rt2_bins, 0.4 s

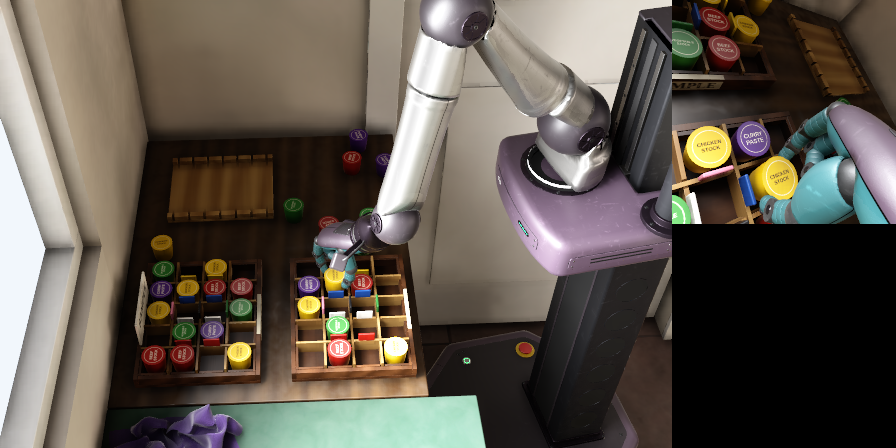R 458 -1 73, 1 0 -100, 57 -82 0, 21, tips 15 21 125, 15 72 125, 7 44 66, -10 41 59, -22 40 53. Base. Camera 687 1018 1287, -15 -68 -72, -98 22 0

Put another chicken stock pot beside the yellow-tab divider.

0 128 128 116 128 128 128 237 128 128 128 128 128 128 128 128 128 128 128 128 128 128 128 128 128 128
